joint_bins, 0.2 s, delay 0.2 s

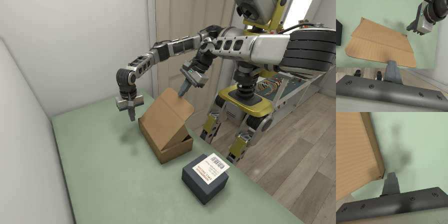R joints 77 21 -81 58 77 -87 -51, 573 -158 95, 1 0 -100, 100 -4 1, 0. L joints 111 17 -101 119 80 -66 106, 381 -42 231, 37 -26 -90, -4 -97 26, 0. Torso joints 447. Base. Camera 745 424 580, -43 -67 -61, -85 53 1

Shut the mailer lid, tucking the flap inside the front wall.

129 115 120 118 131 134 133 0 128 128 128 128 128 128 128 0 128 128 128 128
